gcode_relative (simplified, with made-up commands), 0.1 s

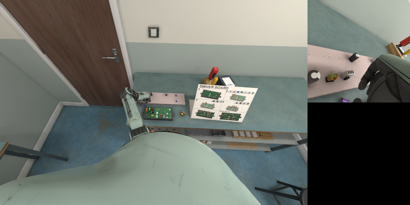R 625 221 52, -8 -16 -98, 82 -57 2, 10, tips 22 35 129, 24 77 130, 8 52 90, -13 49 80. Base. Camera 98 16 936, 52 12 -84, 23 -97 0

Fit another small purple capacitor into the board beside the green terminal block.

G91 G1 X-1.7 Y0.1 Z-4.7 A0.0 B-0.1 C-3.0 S10.3
